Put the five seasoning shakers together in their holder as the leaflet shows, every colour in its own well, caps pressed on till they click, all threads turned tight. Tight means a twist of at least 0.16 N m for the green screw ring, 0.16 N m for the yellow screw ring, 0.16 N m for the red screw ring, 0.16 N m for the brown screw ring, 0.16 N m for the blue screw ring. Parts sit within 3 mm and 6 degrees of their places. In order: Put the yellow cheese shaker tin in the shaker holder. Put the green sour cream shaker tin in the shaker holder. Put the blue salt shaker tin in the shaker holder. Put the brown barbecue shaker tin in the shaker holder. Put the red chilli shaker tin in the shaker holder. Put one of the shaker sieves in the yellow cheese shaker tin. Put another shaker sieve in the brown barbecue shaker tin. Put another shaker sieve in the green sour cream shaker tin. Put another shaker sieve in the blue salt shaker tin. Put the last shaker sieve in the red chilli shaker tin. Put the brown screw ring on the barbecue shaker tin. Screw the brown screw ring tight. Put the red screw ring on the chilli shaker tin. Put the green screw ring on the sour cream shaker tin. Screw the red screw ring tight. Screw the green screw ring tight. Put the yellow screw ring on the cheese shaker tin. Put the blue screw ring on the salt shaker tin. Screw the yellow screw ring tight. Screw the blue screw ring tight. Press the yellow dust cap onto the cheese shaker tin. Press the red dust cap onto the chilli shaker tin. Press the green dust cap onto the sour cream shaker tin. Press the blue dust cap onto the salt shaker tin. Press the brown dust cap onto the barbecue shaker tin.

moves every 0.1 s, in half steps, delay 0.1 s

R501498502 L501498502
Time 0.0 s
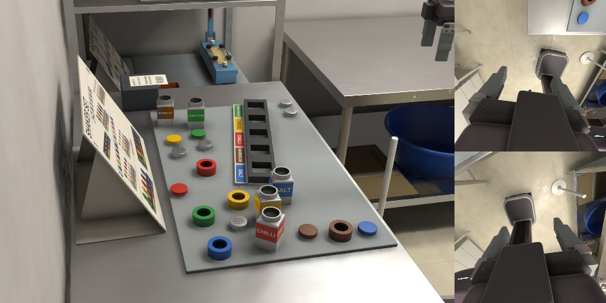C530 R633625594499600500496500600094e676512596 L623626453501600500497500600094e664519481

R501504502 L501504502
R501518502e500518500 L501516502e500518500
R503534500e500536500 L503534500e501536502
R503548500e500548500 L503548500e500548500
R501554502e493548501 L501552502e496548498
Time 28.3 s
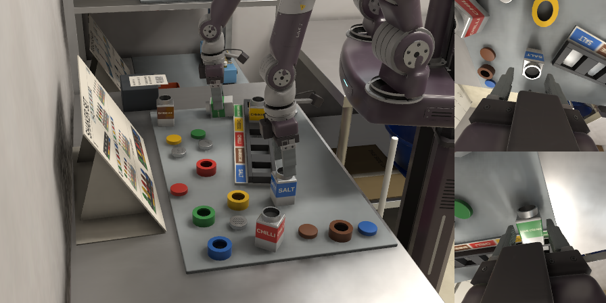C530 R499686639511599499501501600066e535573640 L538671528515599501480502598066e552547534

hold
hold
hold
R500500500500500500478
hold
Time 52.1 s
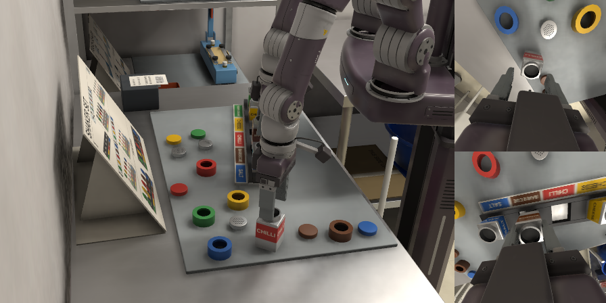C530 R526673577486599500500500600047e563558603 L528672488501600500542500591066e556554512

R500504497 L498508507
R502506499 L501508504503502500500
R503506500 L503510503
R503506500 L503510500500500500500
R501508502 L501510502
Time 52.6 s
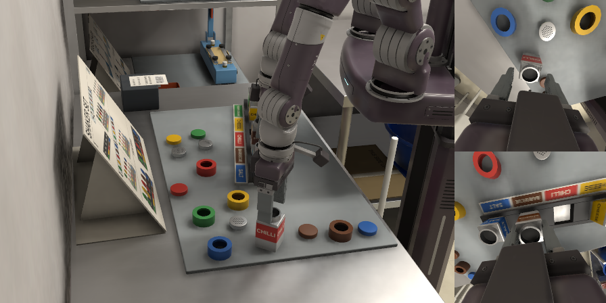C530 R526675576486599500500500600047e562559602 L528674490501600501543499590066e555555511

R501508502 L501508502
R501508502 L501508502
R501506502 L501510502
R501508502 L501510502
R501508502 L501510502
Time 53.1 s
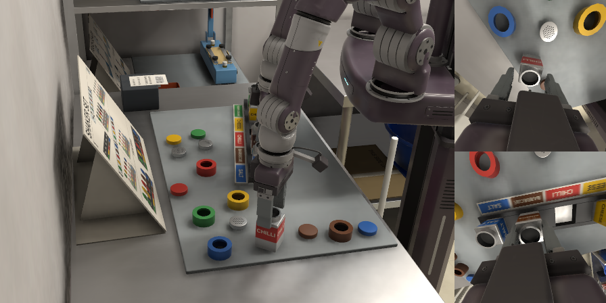C530 R526677576486599500500500600047e561561601 L528678489501600500543499590066e553558510

R501508502 L504508502
R501506502 L504510502
R501506502 L503508503
R501504502 L501504502
L501500502
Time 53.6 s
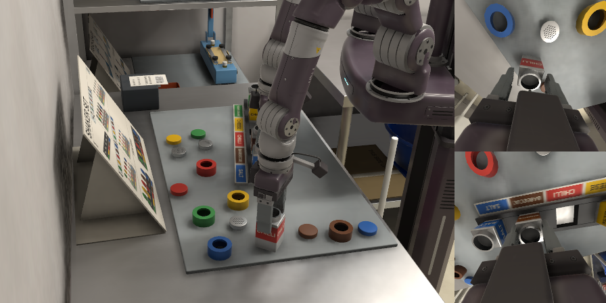C530 R526680576486599500500500600047e561563600 L528681490501600501543499590066e552560510

hold
hold
L501504502
L501508502
L501510502
L501508502
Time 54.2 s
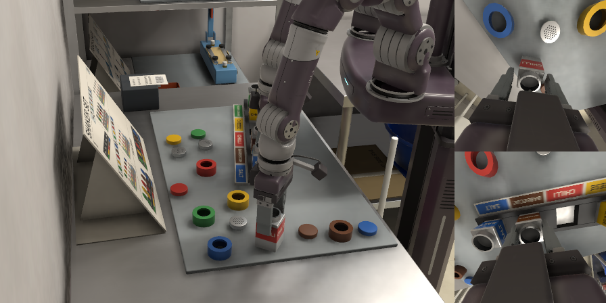C530 R526680576486599500500500600047e561563600 L528682490501600500543499590066e552561509

L501504502
hold
hold
R501502502500500500519 L501498502500500500478
hold
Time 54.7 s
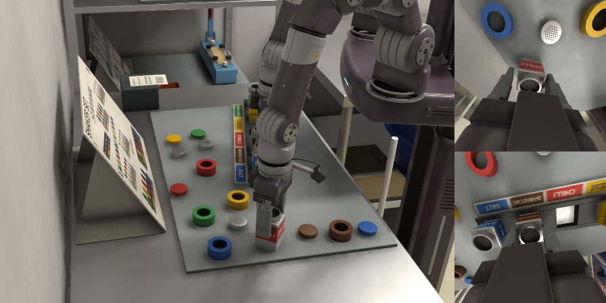C530 R526680576486599500500500600047e561563600 L528683490501600500543499590066e551562509

hold
hold
hold
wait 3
L504496502
hold
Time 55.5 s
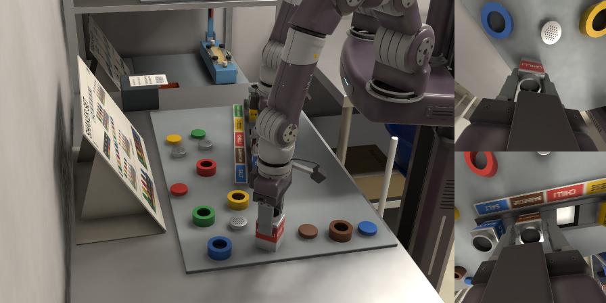C530 R526680576486599500500500600066e560563600 L528683490501600501543499590048e551562509

hold
hold
R501468502 L501468502498500501490
R501436507500500500488 L503436503
R494418534499504498500 L505404512500498500500
R487420565499506496500 L506390526502494499500
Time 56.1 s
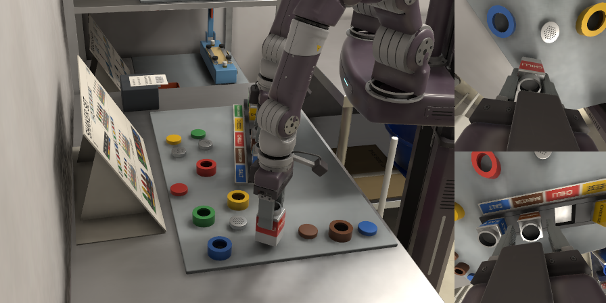C530 R526674576486599500500500600066e562558602 L528677489500600500543500590047e554557511

R474446597499508493500 L502406563502490499500
R466478616499508493500 L501436602502488499500
R464500623501508492500 L501468624502488499500
R464504626501508492500 L501484631503486500500
R464504626499510493500 L504492634503486500500
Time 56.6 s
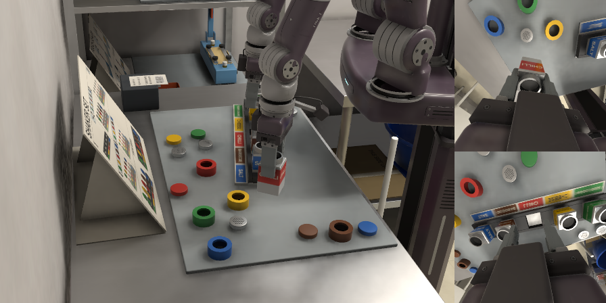C530 R518663600491600499506502600054e560549619 L528658508500600499535501594047e562542527

R465504624501510494500 L504492637503486500500
R467504623501508494500 L504492637503486500500
R468504615501508494500 L505492635506488501500
R475506593502508496500 L505490635506488501500
R482506564503504497500 L504492634504486499500
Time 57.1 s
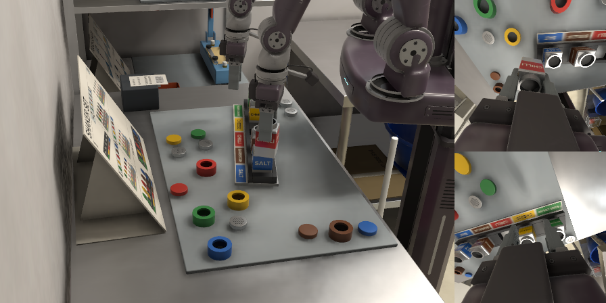C530 R509665631498600498514502599054e552551636 L528656542500600499523501597047e564538545

R491502533502502499500 L504492634504486499500
L504492634504486499500
L505490635504486499500
L504494634504486499500
L505512628503486500500
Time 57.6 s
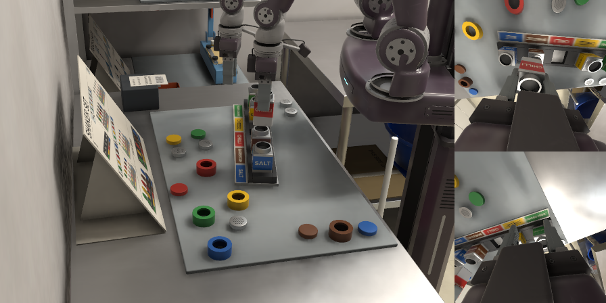C530 R506666640499600498516502599054e550553641 L528654576500600499511501599047e565538562

L503536617503488500500
L502570578503490500500
L501594538504492499500
L502582512
L503554500
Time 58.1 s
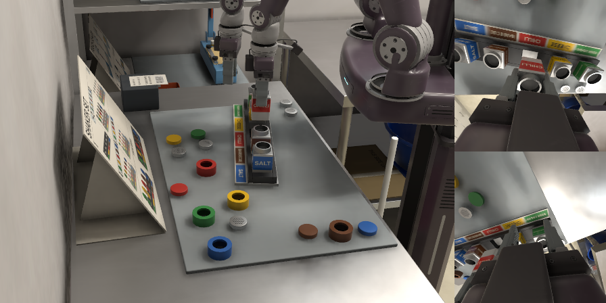C530 R506666640499600498516502599054e550553641 L528667600501600499501501600047e557549578

L503526497
hold
hold
hold
hold
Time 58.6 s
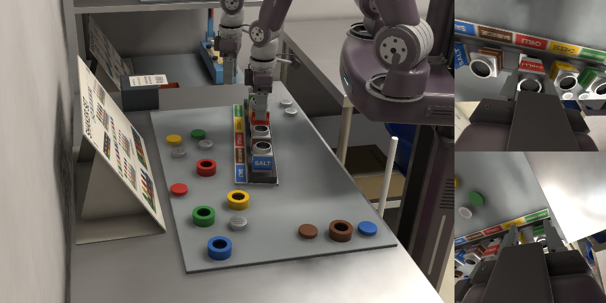C530 R506666640499600499516502599054e550553641 L528674600501600500501500600047e554554580

hold
R503498497
R502498496
hold
L500500497
hold
L502498499
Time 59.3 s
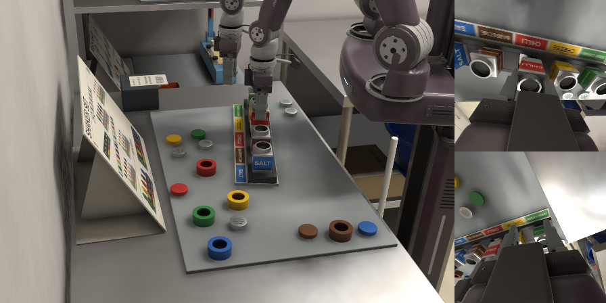C530 R506666640499600499516502599054e550553641 L528675599501600500501500600047e554555580

L503498497
L502502493498500501500
L500504490
L500506490498500501500
L499506493
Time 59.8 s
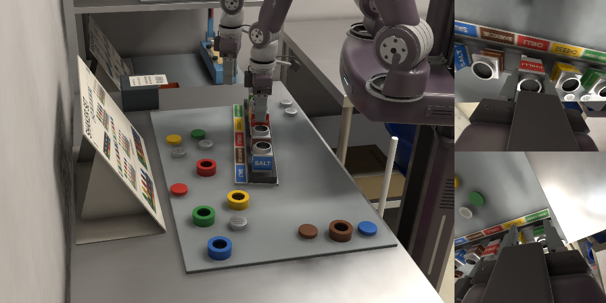C530 R506666640499600499516502599054e550553641 L528675598500600500501500600047e554555580

L502508496
L502510499
L502512499
L502512499
L502510499
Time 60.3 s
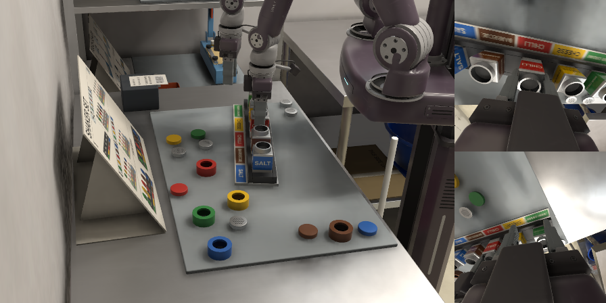C530 R506666640499600499516502599054e550553641 L528678598500600499501501600047e552557581

L503510497
L503510497
L502510499
L502510499
L502506499
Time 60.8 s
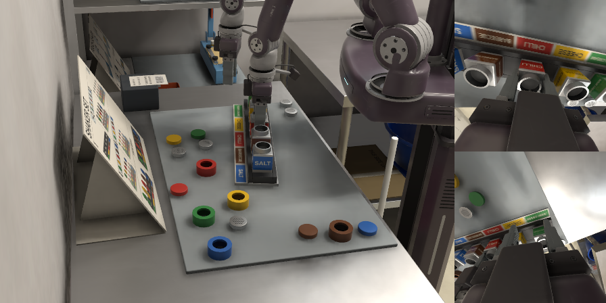C530 R506666640499600499516502599054e550553641 L528681598500600499501501600047e551559581

hold
hold
L502500499500500500519
hold
hold
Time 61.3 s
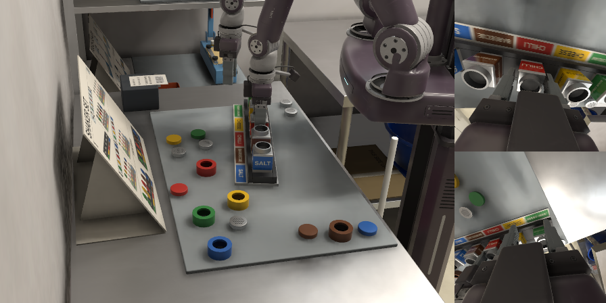C530 R506666640499600499516502599054e550553641 L528682598500600499501501600066e551560582

hold
L502486499
L503454497
R500498490500498500500 L501426486500502500488
R494496471501494502500 L502420455500506500500
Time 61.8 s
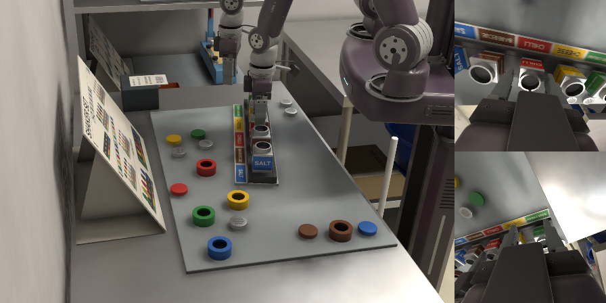C530 R506666640499600498516502599054e550553641 L528676597500600499501501600066e552557581

R484502446501490502500 L499434423500510500500
R475518419500482500500 L499462398499512498500
R470534403500478500500 L497486386499512498500
R468542395500476500500 L495494380497512500500
R468542395500476500500 L497496389497512500500
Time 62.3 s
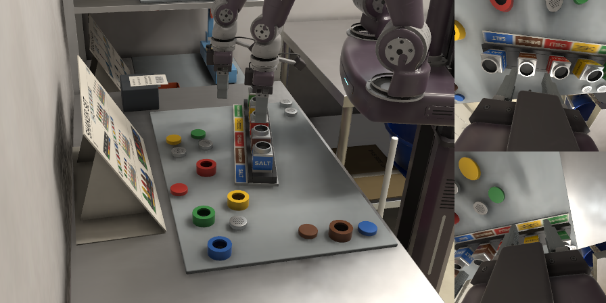C530 R500671621500600499502501600054e546558632 L527665575500600501510499599054e557545565

R470542395498474501500 L500500409497510500500
R470542398500474503500 L503502438497506500500
R470544403498476501500 L503500469
R474544415498480501500
R482540440498486501500 L500500500
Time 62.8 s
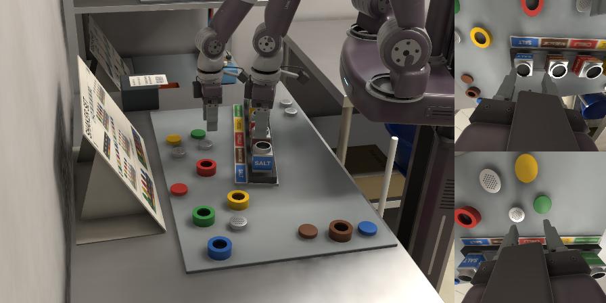C530 R492682595500600500480500598054e539574615 L527665558500600500516500599054e556544554

R490530466497492503500
R497514487497496503500 L503498500
R500502497
hold
hold
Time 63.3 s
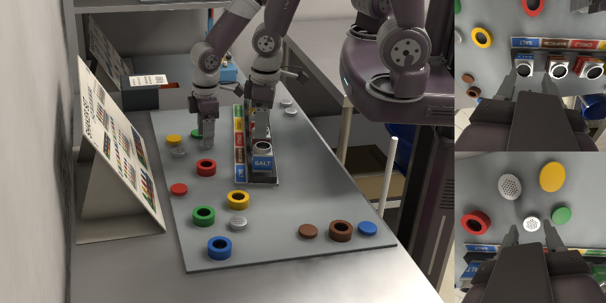C530 R490688588500600500475500597054e538583610 L526665558501600500516500599054e556544554

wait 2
R503498503 L503498503
R501498504
hold
L501498502
hold
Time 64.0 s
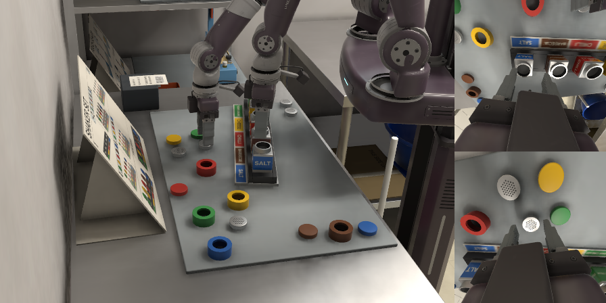C530 R490688589500600499475501597054e538583611 L526665559501600500516500599054e556544554

R503500500
R504508502
R504520505
R503522503
R501516502501500502500
hold
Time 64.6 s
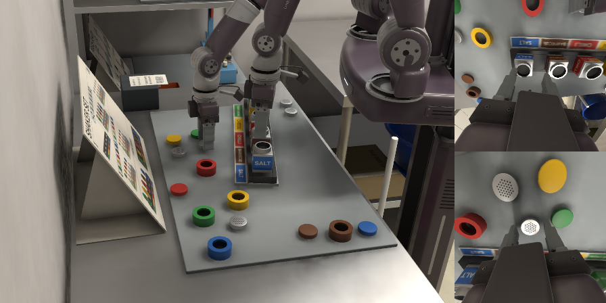C530 R490692589500600500475500597054e537586610 L526665559501600500516500599054e556544554

R501502502
hold
R501498502500500500480
hold
hold
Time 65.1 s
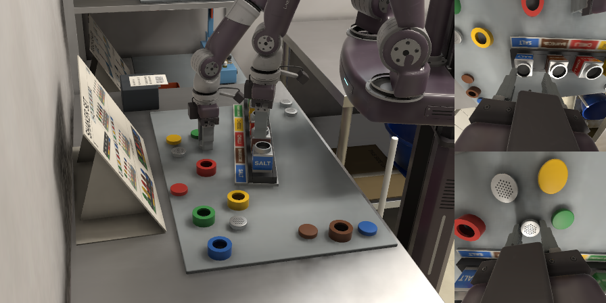C530 R490692589499600500475500597038e537587610 L526665559501600500516500599054e556544554

hold
R503498500
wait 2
R508470506500500500490
R518442516
R543426537
R570426557 L500498503
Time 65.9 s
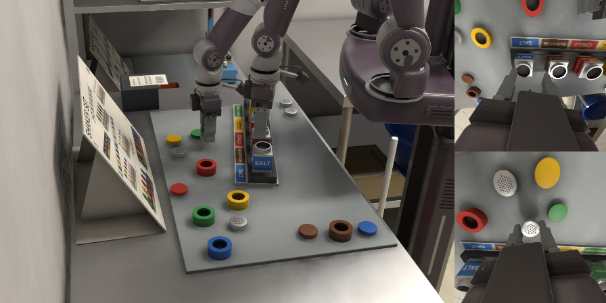C530 R493685591499600500475500597038e539581611 L526665558501600500516500599054e556544554

R583428569 L480498511498502501500
R587432574500500497500 L457500520
R587434574 L426516530500504500500
R587438574 L404532538500504500500
R587456571 L397542541500506500500
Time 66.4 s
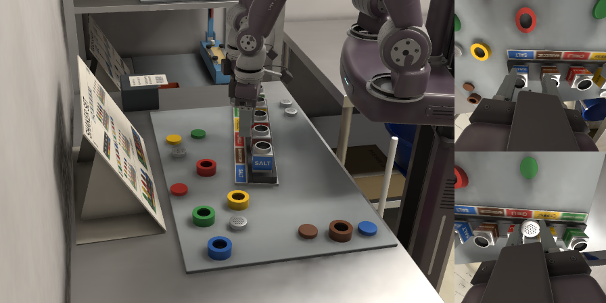C530 R513667609498600499475500597038e552555622 L515667563501600499518501598054e551547556

R582480565 L397544541
R558510545500502497500 L394546541500504503500
R528530521 L395544540501506504500
R508528506 L397548538
L403548536503504503500
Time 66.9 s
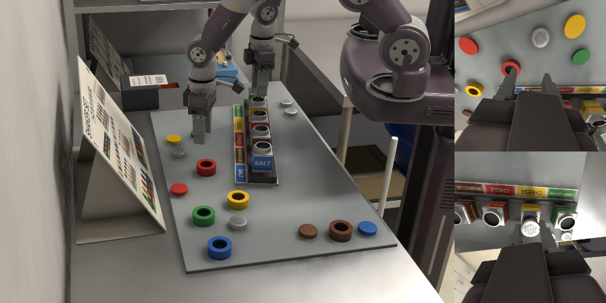C530 R527667620500600499476501597038e560547629 L487680573501600499523501597054e533567563

R503500500 L432542527500504503500
L460534517
L484518508
hold
hold
